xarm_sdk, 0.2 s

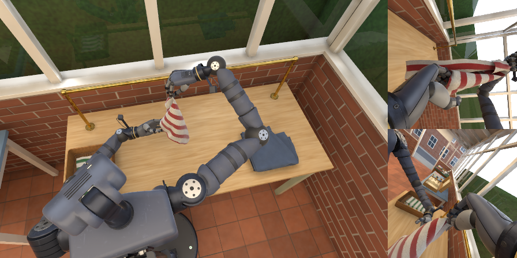R 465 -273 547, 8 42 -91, 18 89 42, 0, tips 15 38 125, 21 50 126, 4 49 125, -12 47 122, -27 49 109. L 446 -206 342, -64 -64 43, -58 77 28, 45, tips 15 -17 125, 21 -76 125, 4 -77 125, -13 -78 122, -28 -79 109. Base. Camera -104 -151 1273, 46 -19 -87, -32 -95 3
right.set_servo_cartesian([465.2, -272.5, 547.0, 154.9, -0.1, 168.7])
right.set_gripper_position(0)
right.move_thumb(14.6, 38.4, 125.0)
right.move_index(21.2, 50.4, 125.7)
right.move_middle(3.9, 49.2, 125.5)
right.move_ring(-12.2, 47.1, 121.7)
right.move_little(-27.1, 48.7, 109.3)
left.set_servo_cartesian([446.0, -205.6, 342.2, 32.8, -59.3, 7.8])
left.set_gripper_position(399)
left.move_thumb(15.1, -16.6, 124.6)
left.move_index(21.5, -76.4, 125.1)
left.move_middle(4.1, -76.8, 125.1)
left.move_ring(-12.7, -77.6, 121.7)
left.move_little(-27.8, -79.3, 109.3)
base.move(0.0, 0.0, 0.0)

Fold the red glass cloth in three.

right.set_servo_cartesian([465.2, -272.3, 547.0, 154.9, -0.1, 168.7])
right.move_thumb(17.5, 65.0, 113.7)
right.move_index(19.8, 34.3, 118.4)
right.move_middle(4.5, 43.0, 121.5)
right.move_ring(-12.2, 47.8, 121.7)
right.move_little(-27.5, 49.4, 109.3)
left.set_servo_cartesian([445.4, -205.8, 342.6, 32.8, -59.3, 7.8])
left.set_gripper_position(383)
left.move_thumb(15.2, -19.6, 124.6)
left.move_index(21.5, -74.5, 125.1)
left.move_middle(4.1, -74.2, 125.1)
left.move_ring(-12.7, -75.0, 121.7)
left.move_little(-27.8, -76.7, 109.3)
